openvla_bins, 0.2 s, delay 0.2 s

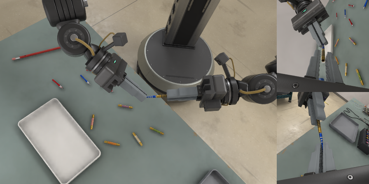R 7 8 562, 75 61 25, -7 46 -89, 3. L 84 8 555, -99 8 11, 13 34 93, 13. Camera 636, 11 -42 -90

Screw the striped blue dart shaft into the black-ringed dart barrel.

128 128 128 114 131 130 1 127 128 128 214 121 117 29
